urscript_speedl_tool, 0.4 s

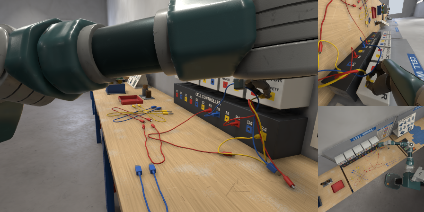R 332 126 638, 68 68 26, -35 0 94, 0, tips 16 38 123, 17 60 125, 7 45 63, -10 43 55, -22 42 50. Base. Camera 339, 0 25 97, 100 -1 0

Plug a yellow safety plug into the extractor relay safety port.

speedl(in_tool([-0.015, -0.003, 0.016, 0.00, 0.00, 0.00]), a=5)
rq_move(255)
set_thumb([0.004, 0.020, -0.013])
set_index([0.003, -0.022, -0.014])
set_middle([0.000, 0.000, 0.000])
set_ring([0.000, 0.000, 0.000])
set_little([0.000, 0.000, 0.000])
set_base([0.000, 0.000, 0.000])
